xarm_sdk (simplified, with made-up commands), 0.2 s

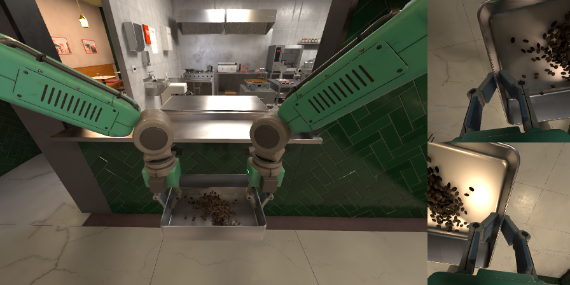R 418 -117 1083, 0 1 -100, 0 -100 -1, 4. L 416 120 1084, 1 0 -100, 0 -100 0, 4. Base. Head 0 30. Camera 132 1 1437, 86 0 -50, 0 -100 0
right.set_servo_cartesian([417.6, -116.9, 1082.6, -179.7, 0.0, 0.2])
right.set_gripper_position(26)
left.set_servo_cartesian([416.2, 120.1, 1083.7, -179.9, -0.5, -0.1])
left.set_gripper_position(26)
base.move(0.0, 0.0, 0.0)
head.move(0.0, 30.1)

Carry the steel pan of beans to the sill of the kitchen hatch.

right.set_servo_cartesian([419.2, -117.3, 1082.8, -179.5, -0.3, 0.6])
right.set_gripper_position(0)
left.set_servo_cartesian([418.1, 118.4, 1083.3, -180.1, -0.2, 0.0])
left.set_gripper_position(0)
base.move(29.6, -0.8, 0.0)
